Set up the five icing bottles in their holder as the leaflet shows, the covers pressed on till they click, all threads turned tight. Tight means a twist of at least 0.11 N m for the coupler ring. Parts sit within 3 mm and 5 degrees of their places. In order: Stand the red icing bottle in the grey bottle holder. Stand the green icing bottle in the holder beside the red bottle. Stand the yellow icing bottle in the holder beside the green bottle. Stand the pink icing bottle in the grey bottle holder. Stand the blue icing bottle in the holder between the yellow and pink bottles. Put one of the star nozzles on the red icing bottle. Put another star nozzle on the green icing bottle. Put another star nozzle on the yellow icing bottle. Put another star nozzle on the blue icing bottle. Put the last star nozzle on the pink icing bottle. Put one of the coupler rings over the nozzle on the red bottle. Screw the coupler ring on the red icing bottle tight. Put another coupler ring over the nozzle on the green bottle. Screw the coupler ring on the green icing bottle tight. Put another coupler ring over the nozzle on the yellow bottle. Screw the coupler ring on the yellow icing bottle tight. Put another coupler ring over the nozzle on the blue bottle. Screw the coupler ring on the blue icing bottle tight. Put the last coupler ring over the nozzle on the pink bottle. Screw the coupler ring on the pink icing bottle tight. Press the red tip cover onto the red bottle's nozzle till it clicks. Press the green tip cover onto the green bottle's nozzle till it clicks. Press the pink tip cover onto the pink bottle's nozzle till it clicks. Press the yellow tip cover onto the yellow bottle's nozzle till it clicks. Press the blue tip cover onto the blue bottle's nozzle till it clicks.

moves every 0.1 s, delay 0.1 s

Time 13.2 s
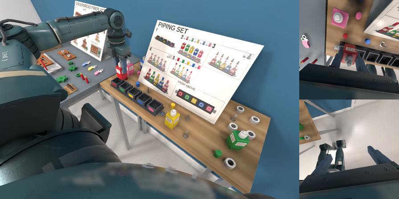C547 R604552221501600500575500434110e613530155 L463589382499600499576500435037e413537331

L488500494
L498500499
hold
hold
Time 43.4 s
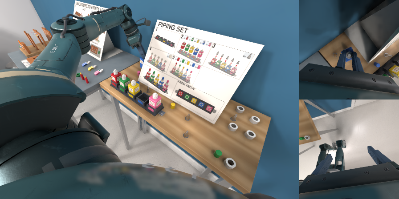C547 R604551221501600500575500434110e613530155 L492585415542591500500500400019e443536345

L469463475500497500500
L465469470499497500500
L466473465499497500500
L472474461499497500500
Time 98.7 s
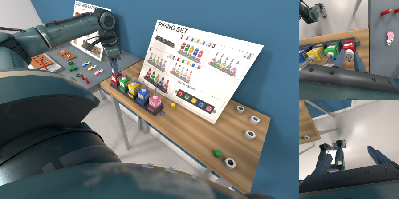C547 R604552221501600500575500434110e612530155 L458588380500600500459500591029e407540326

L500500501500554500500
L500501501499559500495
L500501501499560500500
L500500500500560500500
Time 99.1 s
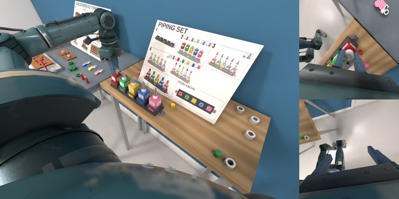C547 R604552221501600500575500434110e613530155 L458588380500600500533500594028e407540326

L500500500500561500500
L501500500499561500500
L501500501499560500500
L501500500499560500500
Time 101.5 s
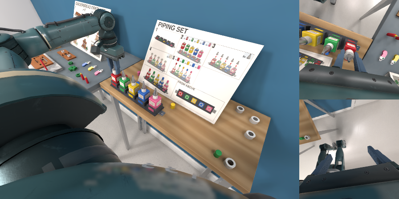C547 R604552221501600500575500434110e613530155 L458588380500600500418500558028e407540326

hold
L500500499500477500511
L501500499500453500500
L501500500500442500500
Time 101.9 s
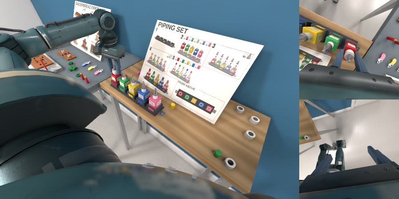C547 R604552221500600500575500434110e613530155 L458589380501600500408500540038e407540326

L501500500500442500500
L500500501500442500500
L500500500500442500500
L501500500500442500500
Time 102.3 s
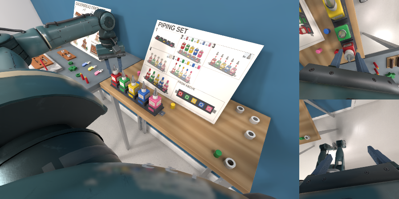C547 R604552221501600500575500434110e613530155 L459588380501600500409501459039e407540326

L501500500500442500500
L500500501500442500500
L500500501500442500500
L500500501500442500500
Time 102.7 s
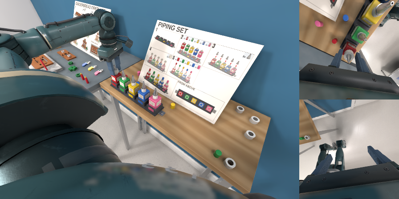C547 R604552221501600500575500434110e613530155 L459588380501600500470501405039e407540326

L500500501500442500500
L500500501500442500500
L500500500500442500500
L500500500500442500500
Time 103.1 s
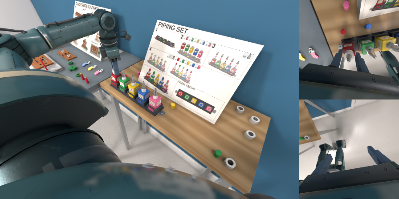C547 R604552221501600500575500434110e613530155 L459588380501600501551500414039e407540326

L499500500500441500500
L499500501500441500500
L499500500500442500500
L500500500500442500500
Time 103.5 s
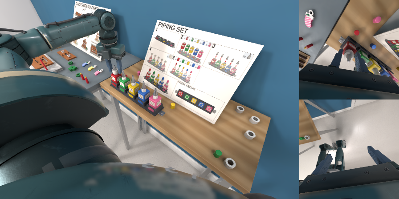C547 R604552221501600500575500434110e613530155 L458588381500600501598500481039e407540326

L499500500500442500500
L499500500500442500500
L499500499500442500500
L500500499500442500500
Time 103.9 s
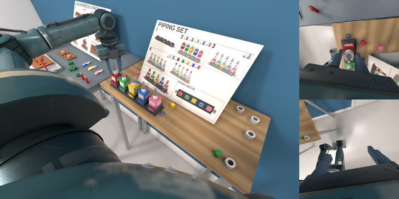C547 R604552221501600500575500434110e613530155 L458588380500600500580500560039e407540326

L500500499500442500500
L500500500500442500500
L500500500501442500500
L500500499501442500500
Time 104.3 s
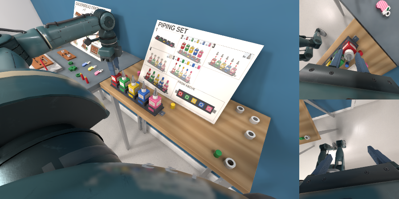C547 R604552221501600500575500434110e613530155 L458588380500600500509500600039e407540326

L500500499500446500500
L500500500500465500500
L500500500500486500500
hold
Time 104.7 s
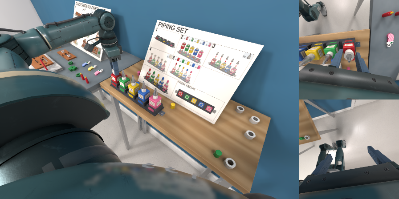C547 R604552221501600500575500434110e613530155 L458589380500600500449500586039e407540326

L500500500
L500500500500503500486
L500500500500512500500
L500500500500525500500
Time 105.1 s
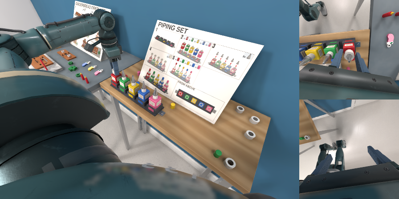C547 R604552221501600500575500434110e613530155 L458588380500600500452500588034e407540326

L500500501500541500500
L500500501500553500500
L500500500499559500500
L500500500499560500496
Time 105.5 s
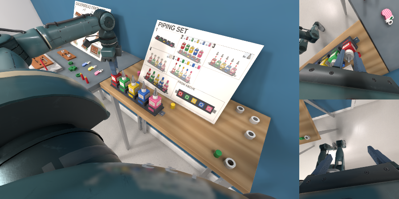C547 R604552221501600500575500434110e613530155 L458589380500600500512500599028e407540326

L501500500500560500500
L501500500500561500500
L501500500499561500500
L500501501499560500500
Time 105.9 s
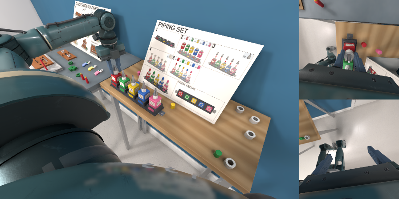C547 R604552221501600500575500434110e613530155 L458589380500600500584500555028e407540326

L500500501500560500500
L501500500500560500500
L501500500500560500500
L501500500500560500500
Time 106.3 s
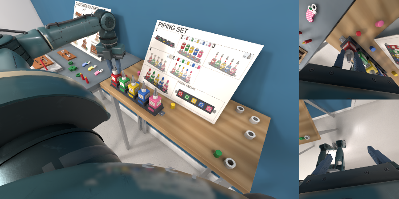C547 R604552221501600500575500434110e613530155 L458589380500600500596500472028e407541326

L501500500500560500500
L501500500500560500500
L501500499500561500500
L500500499500560500500
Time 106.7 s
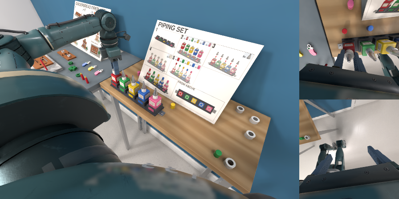C547 R604552221501600500575500434110e613530155 L459589380500600500540500409028e407541326

L500500499499561500500
L500500499499560500500
L500500499500560500500
L500500499500560499500
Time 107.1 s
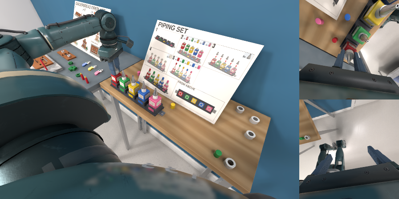C547 R604552221501600500575500434110e613530155 L459589380500600501456500410028e407541326

L500500499499560500500
L500500500499560500500
L500500500500561500500
L500500500500561500500
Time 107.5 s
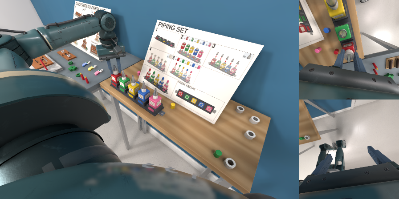C547 R604552221501600500575500434110e613530155 L459589380500600500403500475028e407541326

L500500500500561500500
L499500500499556500500
L500500500499536500500
L500500500500514500500
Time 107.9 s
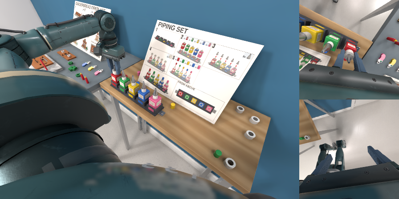C547 R604552221501600500575500434110e613530155 L458589380500600500416500554028e407541326

hold
hold
L500500499500478500512
L500500499500456499500
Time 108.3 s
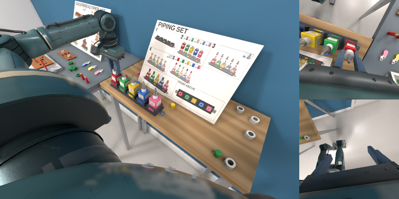C547 R604552221501600500575500434110e613530155 L458589380500600501417500556028e407541326

L500500500500446499500
L501500500500445500500
L501500500500446500500
L501500501500445500500
